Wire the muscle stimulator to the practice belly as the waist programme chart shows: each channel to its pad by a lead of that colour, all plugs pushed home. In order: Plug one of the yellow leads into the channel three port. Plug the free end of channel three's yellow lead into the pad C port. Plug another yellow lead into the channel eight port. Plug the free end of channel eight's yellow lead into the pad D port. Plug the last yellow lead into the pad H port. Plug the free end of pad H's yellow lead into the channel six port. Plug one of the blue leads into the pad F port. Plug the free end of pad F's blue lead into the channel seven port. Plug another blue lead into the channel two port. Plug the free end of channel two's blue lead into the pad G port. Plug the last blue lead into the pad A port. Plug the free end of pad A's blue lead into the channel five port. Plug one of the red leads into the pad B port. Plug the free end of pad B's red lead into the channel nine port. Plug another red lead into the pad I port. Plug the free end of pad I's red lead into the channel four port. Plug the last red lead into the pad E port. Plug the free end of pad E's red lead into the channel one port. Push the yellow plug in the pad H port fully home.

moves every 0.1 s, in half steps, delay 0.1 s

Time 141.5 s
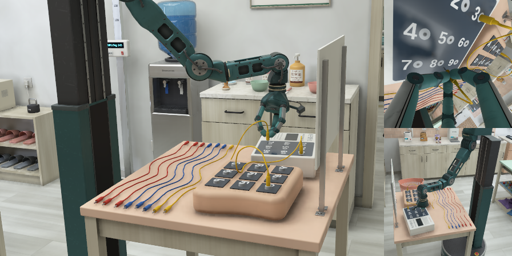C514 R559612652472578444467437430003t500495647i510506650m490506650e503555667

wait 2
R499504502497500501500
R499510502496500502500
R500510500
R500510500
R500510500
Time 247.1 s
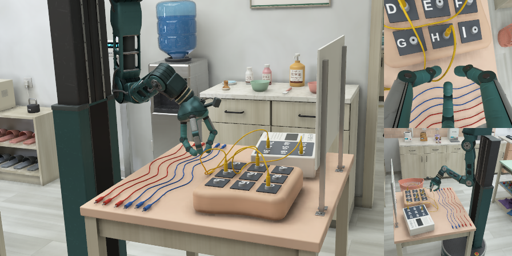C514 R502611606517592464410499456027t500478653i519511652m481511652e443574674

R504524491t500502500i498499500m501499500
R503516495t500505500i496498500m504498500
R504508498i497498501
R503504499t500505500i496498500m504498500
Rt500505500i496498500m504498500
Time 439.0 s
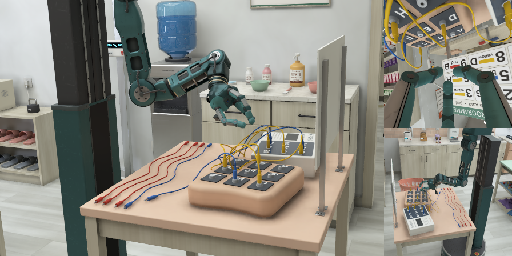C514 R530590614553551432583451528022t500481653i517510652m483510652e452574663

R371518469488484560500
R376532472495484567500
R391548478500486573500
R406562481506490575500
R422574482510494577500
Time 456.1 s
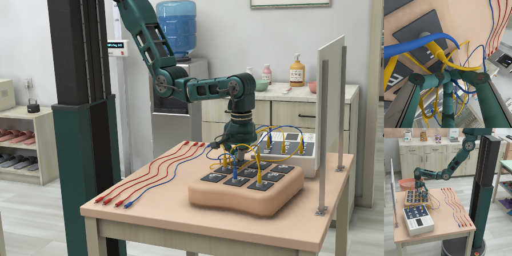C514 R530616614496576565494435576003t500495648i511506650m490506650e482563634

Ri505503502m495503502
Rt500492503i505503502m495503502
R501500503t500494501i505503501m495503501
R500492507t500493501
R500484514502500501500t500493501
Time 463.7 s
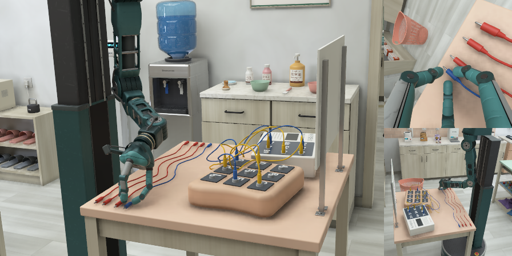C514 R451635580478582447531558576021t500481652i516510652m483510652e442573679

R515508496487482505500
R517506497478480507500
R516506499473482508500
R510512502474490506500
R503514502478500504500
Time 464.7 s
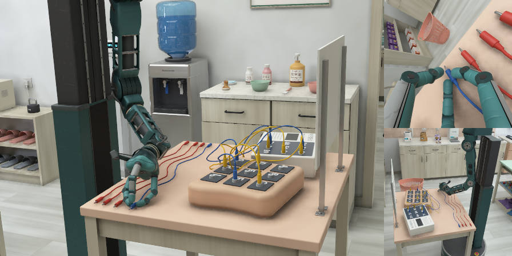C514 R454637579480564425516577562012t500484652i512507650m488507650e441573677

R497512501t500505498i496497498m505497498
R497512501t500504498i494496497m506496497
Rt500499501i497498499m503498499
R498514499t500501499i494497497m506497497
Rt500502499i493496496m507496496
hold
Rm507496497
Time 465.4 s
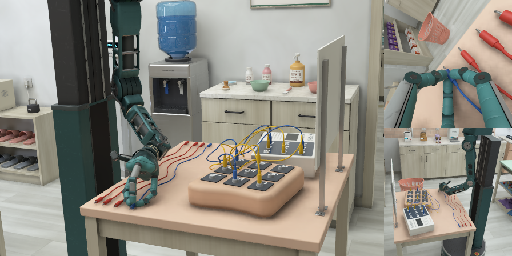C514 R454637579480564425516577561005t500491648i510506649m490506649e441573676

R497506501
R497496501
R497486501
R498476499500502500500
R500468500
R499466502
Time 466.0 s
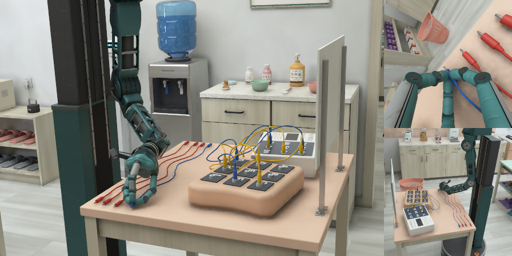C514 R454633579480564426516576562005t500492648i511506650m489506650e440573679

R499478502
hold
hold
hold
hold
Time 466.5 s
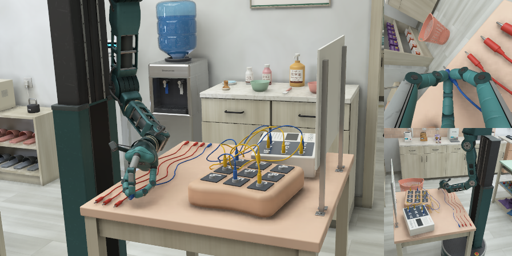C514 R454630579480564426516576562005t500492648i511506650m489506650e439572681

hold
hold
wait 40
R513480506517504497500t500498501i495497498m505497498
R525458513535506492500t500502499i491495495m509495495
R540446520546504490500i489494494m511494494
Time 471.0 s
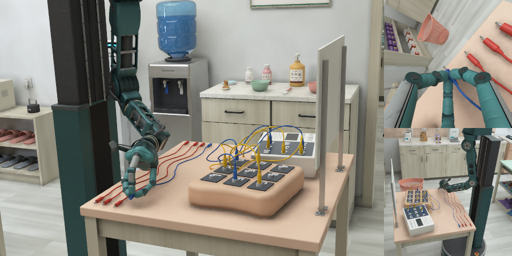C514 R456628580479570432519571568006t500491648i511506650m489506650e437572681

R543444525550504491500t500503498m511494493
R553442532547504489500t500502499
R561442542542504485500
R564446554529504483500
R566452563515504486500m510494494
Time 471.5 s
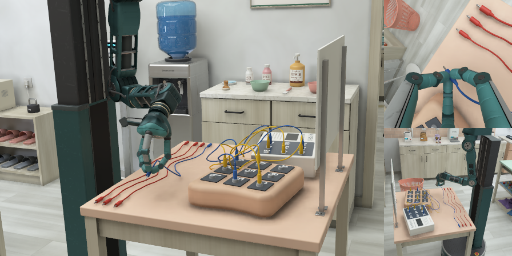C514 R469613590487592464528538588003t500494647i511506650m490506650e439573675

R566458566506502487500
R568462564502500490500
R570464563503498492500
R573464560508494496500
R575464557512488496500
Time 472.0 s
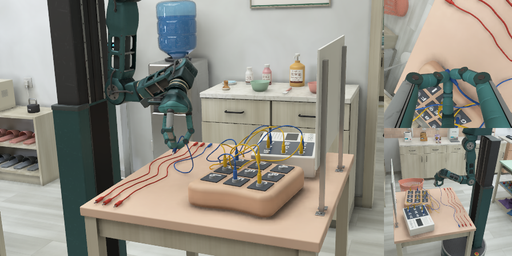C514 R488602607496595468530531590003t500494647i511506650m490506650e440574668

R578464552517486497500
R582464547518484495500
R585466542517484493500
R590468536514488487500
R593472528509492484500
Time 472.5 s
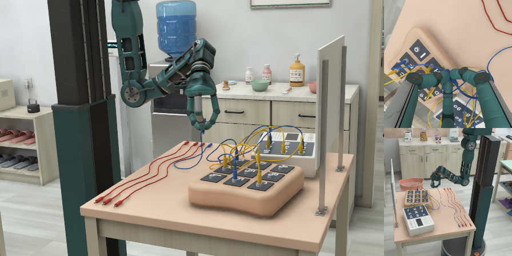C514 R509593620504598482518517597003t500494647i511506650m490506650e458574661

R594476519509496480500
R596482508512500476500
R596488491517508475500
R595496476525516474500
R590506458536520476500
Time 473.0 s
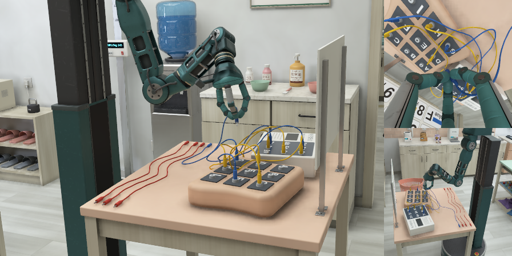C514 R535588623523597493521502598003t500494647i511506650m490506650e475570656

R584514442546520483500
R571518430553516490500
R555520424556508497500
R542524425554504503500
R530534433545502502500
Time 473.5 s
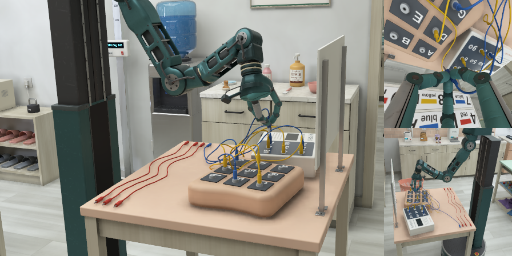C514 R555592608533589531532459585003t500494647i511506650m490506650e492558635

R519544440537500499500
R510552454529500496500
R504558469518502495500
R500560483508502496500
R497554493
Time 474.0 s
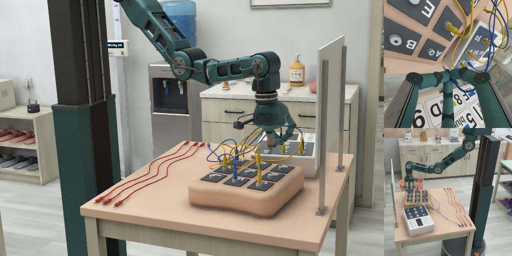C514 R559604596534577555532436570003t500494647i511506650m490506650e496547621

R498538499
R500518500
hold
hold
hold
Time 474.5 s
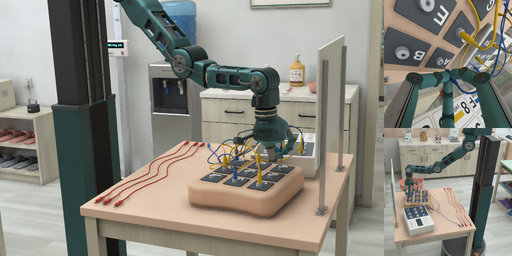C514 R559611596534576555532436570003t500494647i511506650m490506650e496546621

hold
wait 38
R498506499504502501500
R498510499507504500500
R498510499507504500500
R500510500
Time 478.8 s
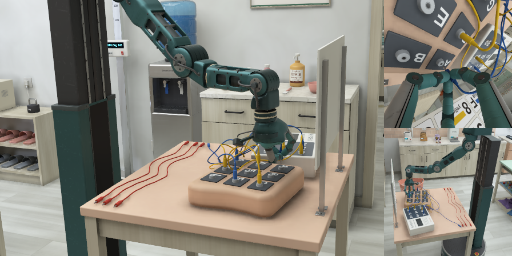C514 R559612596535575556533434567003t500494647i511506650m490506650e497545619

R500510500500500500500
R502508501
R502506501
R500504500
hold
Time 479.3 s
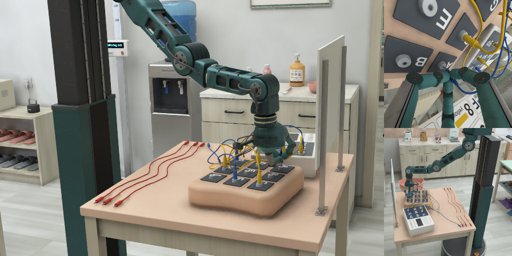C514 R559614596535574557534433567002t500494647i510506650m490506650e497544619

hold
hold
hold
hold
R500506500
R500508500
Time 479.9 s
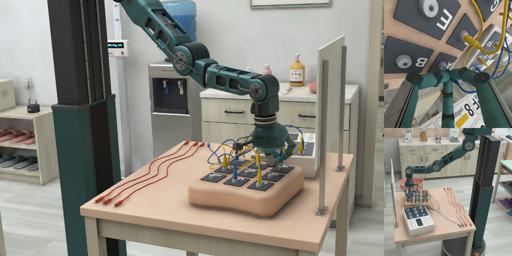C514 R559614596535574557533433567002t500494647i510506650m490506650e498544618

R500508500
Ri490494494
hold
hold
hold
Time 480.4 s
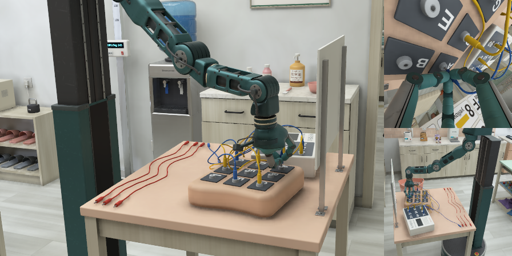C514 R559615596536574557533433567002t500494647i510506650m490506650e498543618

R499506502
R499508502
R499510502
R502510501
hold
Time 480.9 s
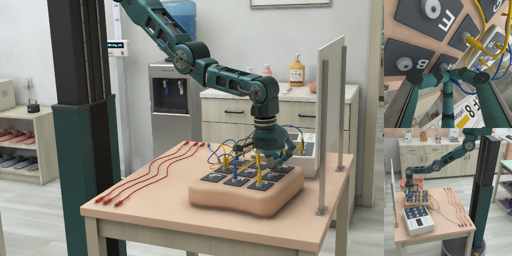C514 R559616596536574557533433566002t500494647i510506650m490506650e498543618

hold
hold
hold
Rm509495494
Rt500496502i495497497m505497497
R501500503t500489504i503502501m496502501
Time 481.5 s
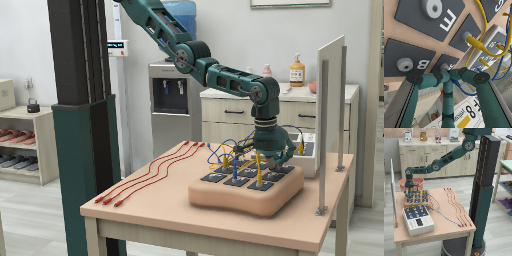C514 R559616596536574557533433567003t500494647i510506650m490506650e498542618

R503492509501504503500t500485505i508505503m491505503
R507482515501506506500i509505503m490506503
R511476520503508507500i509505503m491505503
R510478517503506507500t500503501i498499501m502499501
R503488509m504498500
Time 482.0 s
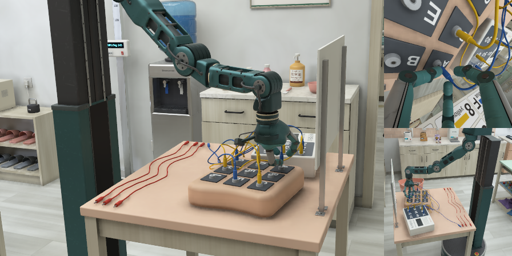C514 R561612599535575556540434564027t500478653i519511653m481511653e499544621

R500496500t500501500
Rt500499499i494497499m505497500
Ri495497499m504497500
Ri495497500m504497500
Ri496497500m505497500
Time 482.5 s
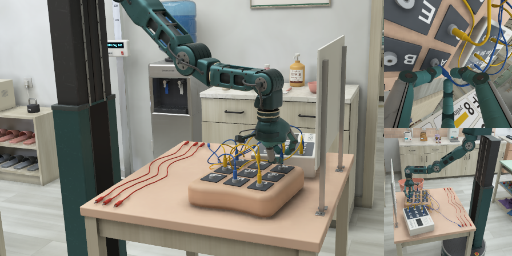C514 R560612599535575556540434564015t500478653i511506652m488507653e499544620

Ri496498500m505497500
Rm505497500
Ri500500499m505497500
Rt500505499i494497497m505497497
Rt500510496i487492492m512493492
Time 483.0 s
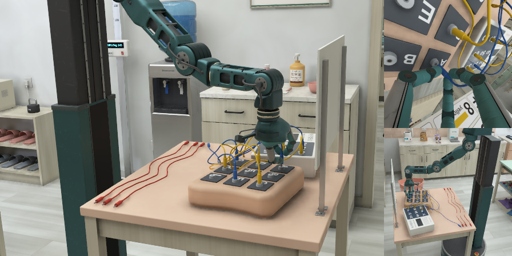C514 R560612599535575556540434564010t500478653i509505653m493504654e499544620

Rt500512495i485491491m513493490
Rt500512495i485491491m513492491
Rt500513494i484491489m515491489
Rt500514494i483490489m516491489
Rt500516493i481489487m518490487
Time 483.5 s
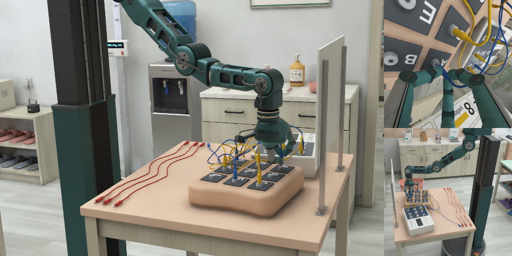C514 R560612599534576556540434564006t500480652i507504652m494503652e499544620

hold
R502504504
R502512504
R503518507
R503520507
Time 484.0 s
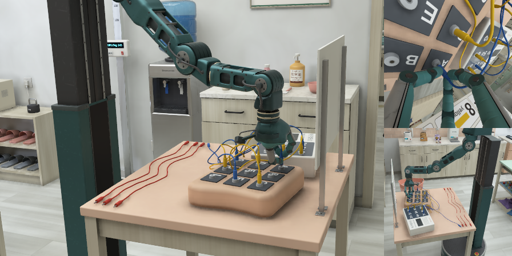C514 R560613598535576556540434564006t500480652i506504652m494503652e499543620

R503524509
R503528509
R503526509
R502522508
R501520506
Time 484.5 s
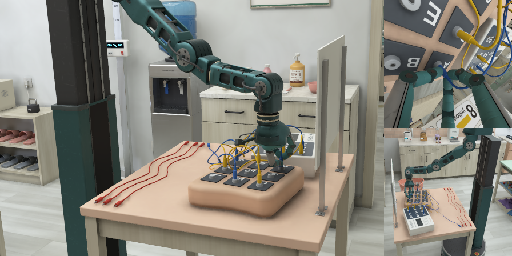C514 R560614598535576555540434564005t500480652i506504652m494503651e500542619

R501512506
R500506507
hold
hold
hold
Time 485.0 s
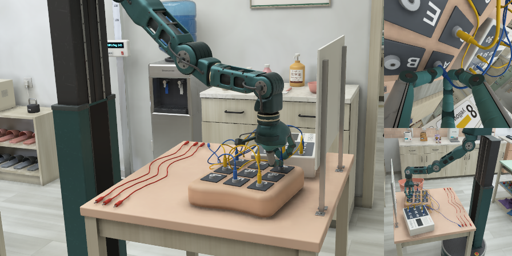C514 R560614598535576555540435564005t500480652i506504652m494503651e499543620

Rt500513494i486492490m514492490
Rt500508497i497498496m503499496
Rt500502500i507504500m492505500
Rt500501501i510506501m490506501
Ri510506502m489506502
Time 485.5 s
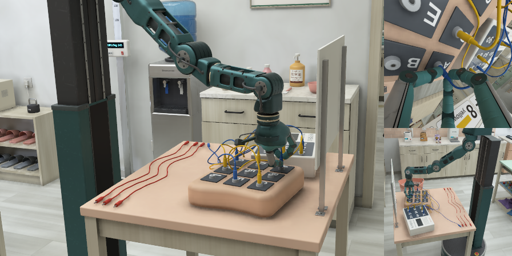C514 R560614598535576555540435564013t500481652i511506651m489506651e499543620

R503502507m493504501
R498488499i502501501m498501501
R489470488
R488458482503508502500i499499500
R495456487508520503500
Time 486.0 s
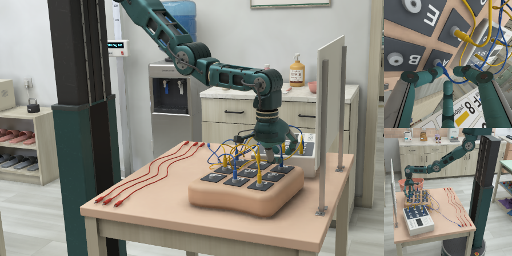C514 R559609596535575556542434563022t500481653i517510653m483510653e498544619

R525456517515532503500
R559458555521538505500
R574460586528538505500
R570462602532538503500
R553464613538538502500
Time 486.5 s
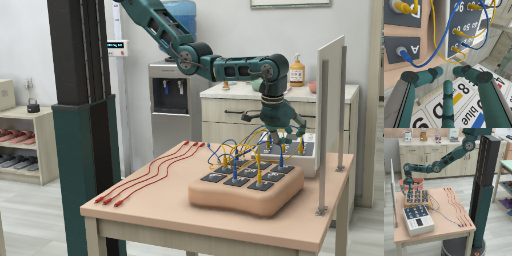C514 R573598611551566556560427532021t500481653i516509653m484509653e501545625

R537468618542536500500
R521472624542532500500
R506478628539530500500
R494486632537528503500
R484494632533526508500
